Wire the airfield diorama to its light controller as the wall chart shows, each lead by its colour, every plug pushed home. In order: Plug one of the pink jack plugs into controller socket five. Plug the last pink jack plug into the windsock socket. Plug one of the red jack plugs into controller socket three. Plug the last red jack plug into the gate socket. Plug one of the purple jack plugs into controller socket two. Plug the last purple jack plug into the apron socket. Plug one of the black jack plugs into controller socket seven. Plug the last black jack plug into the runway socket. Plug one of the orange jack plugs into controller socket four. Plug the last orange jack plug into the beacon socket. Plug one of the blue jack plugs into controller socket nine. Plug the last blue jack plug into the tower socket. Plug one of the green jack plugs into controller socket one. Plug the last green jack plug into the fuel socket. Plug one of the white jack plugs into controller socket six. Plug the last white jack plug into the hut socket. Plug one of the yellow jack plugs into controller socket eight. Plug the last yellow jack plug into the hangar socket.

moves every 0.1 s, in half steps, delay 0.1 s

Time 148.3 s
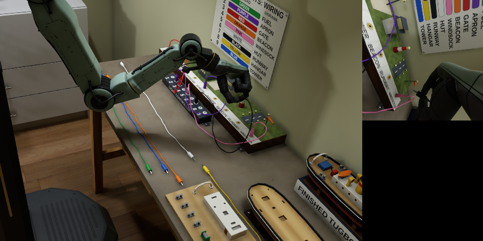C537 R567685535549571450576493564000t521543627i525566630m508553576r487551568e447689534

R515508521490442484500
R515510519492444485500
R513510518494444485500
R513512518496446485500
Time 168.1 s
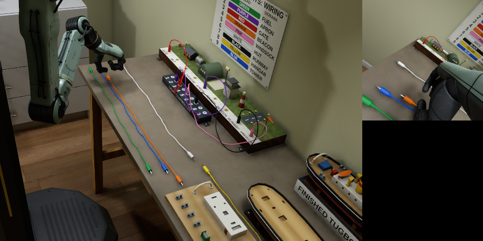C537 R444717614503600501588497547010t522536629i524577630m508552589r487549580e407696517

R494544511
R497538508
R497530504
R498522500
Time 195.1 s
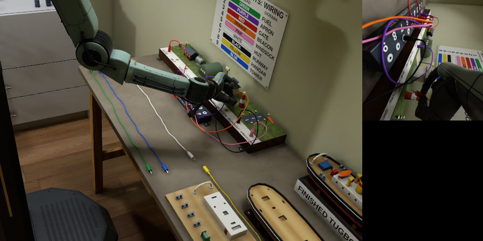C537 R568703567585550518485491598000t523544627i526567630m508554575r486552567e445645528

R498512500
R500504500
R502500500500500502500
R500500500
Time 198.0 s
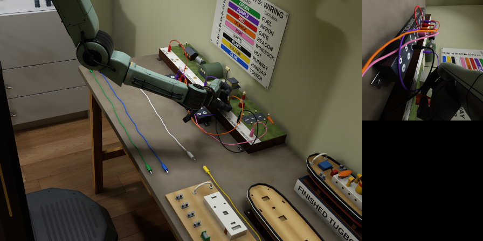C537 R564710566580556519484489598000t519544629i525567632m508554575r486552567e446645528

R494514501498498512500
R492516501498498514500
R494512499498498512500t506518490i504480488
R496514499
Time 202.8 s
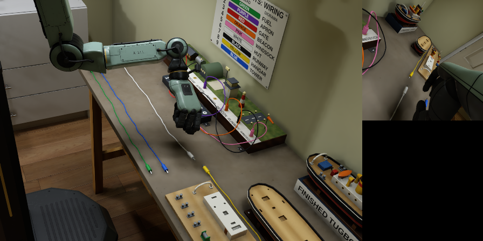C537 R516704511486598489535494407014t522533629i523580630m508553589r487548579e425651531

R462522451502580488500
R464524451500578488500
R467526456500570490500
R472526463499562492500
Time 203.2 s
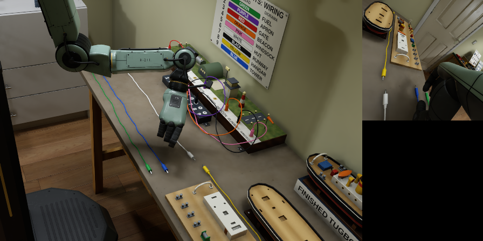C537 R509708502492600497482495402014t522533629i523580630m508553589r487548579e429650530

R477524470497548493500
R482522477497536495500
R488516486498526498500
R493510491498516500500
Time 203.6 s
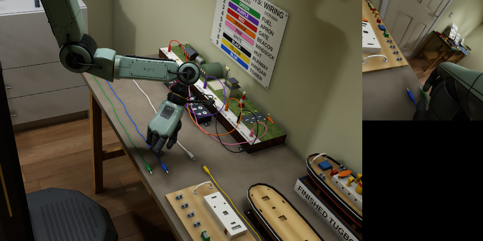C537 R504714495497600497446496416014t522533629i523580630m508553589r487548579e433649528

R497506495500508500500
hold
hold
R501510494
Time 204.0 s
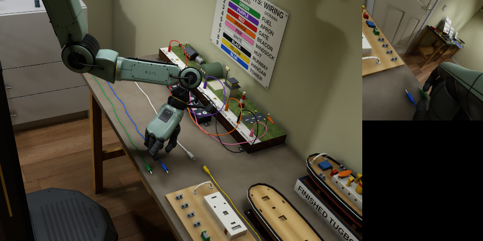C537 R504715493498600497439496421014t522533629i523580630m508553589r487548579e435649527

R504524488500502500500
R506536487
R508542489498502500500
R505538493
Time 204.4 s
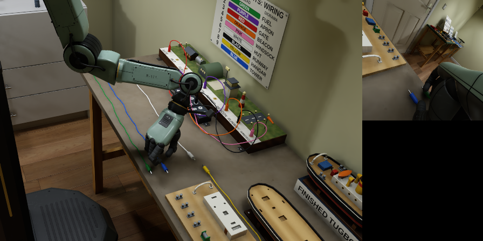C537 R504720491498600497438496421014t522533629i523580630m508553589r487548579e437648527

R501528496
R500518498
R500512500
hold
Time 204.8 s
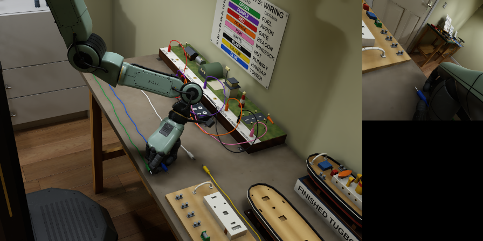C537 R505727490498600496438496422014t522533629i523580630m508553589r487548579e440647526

hold
Ri500499500
R498502500t500504500i500495500
hold
Ri500495500
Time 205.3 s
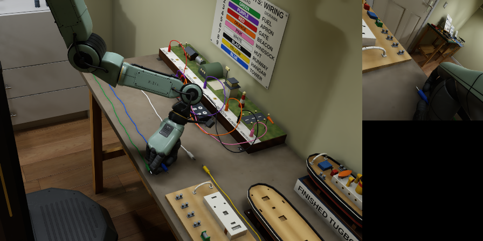C537 R505727490498600497438496422011t522535628i523577630m508553589r487548579e440647526

Ri500495500
Rt500502501
Ri500495501
Rt500503500i500495500
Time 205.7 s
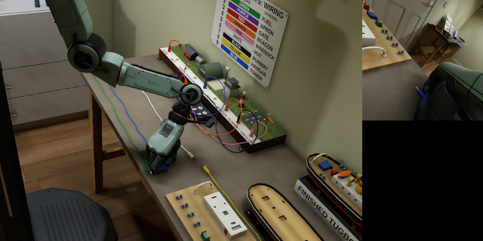C537 R505727490498600496438496422005t522538628i524572630m508553589r487548579e440647526

Rt500503500i501495500
Rt500504500i500498500
Rt501502499i501497499
Rt501509496i501491495m500500497r500500497
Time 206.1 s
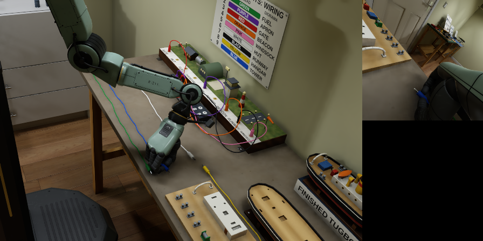C537 R505727490498600496438496422001t522540629i524568631m508553589r487548579e440647526

Rt502515492i503485491m500500496r500500496
Rt502516492i503485491
Rt503517492i503485492m500500496r500500497
R500496500m500500496r500500497
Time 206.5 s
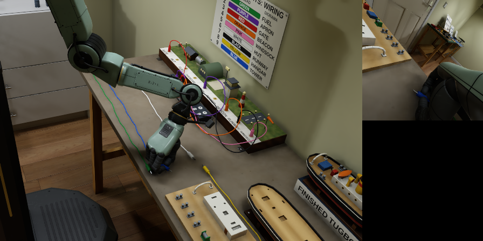C537 R505728490498600496438496422000t521542627i526566629m508553586r487548576e440647526

R500490500i502485491m500500496r500500497
R500480500m500500496r500501497
R500470502i503484490m500500496r500501497
R501452504502494502500
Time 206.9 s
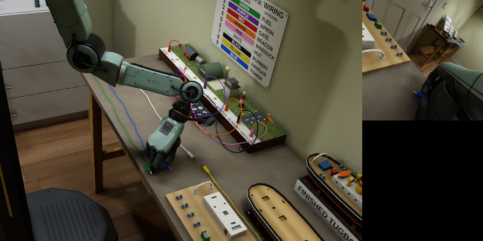C537 R505723490498600497438496422000t521543628i526566630m508553580r487549571e438648526

R505434509503486505500m500500497r500501497
R511422518507472509500
R516416527508458515500m500501498r500501498
R521418534507446519500
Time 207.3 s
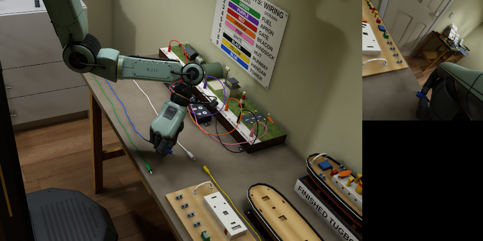C537 R506709493493600499452496413000t521543628i525566630m508553577r487550569e436648527

R524428540504436523500m500501499r500501499
R527442545502432527500
R530452550500430526500
R532462554498430526500
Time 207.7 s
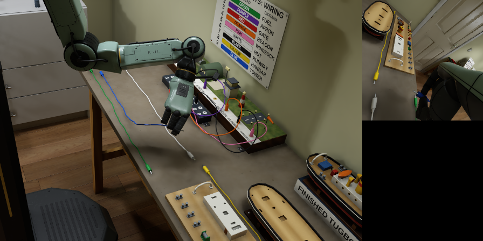C537 R511694502476597494499494400000t521543628i525566630m508554576r487551568e435648530

R529472556494430525500
R531480558490428525500
R531484560486428522500
R533488560485428520500
